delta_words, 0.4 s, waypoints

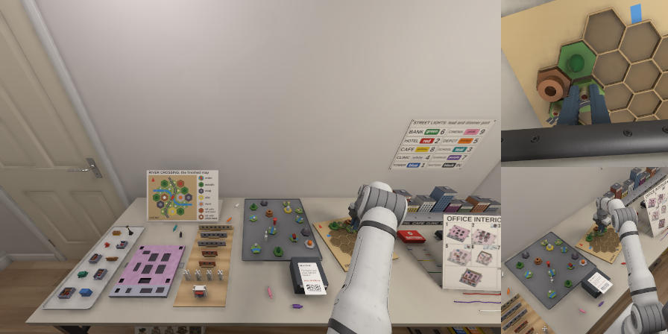R 554 720 619, 0 100 0, 4 0 -100, 13. Base. Camera 770, 0 50 87, 100 0 0

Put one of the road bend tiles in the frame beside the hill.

R right 1 down 13 tipaway 1 open 15 B500500500
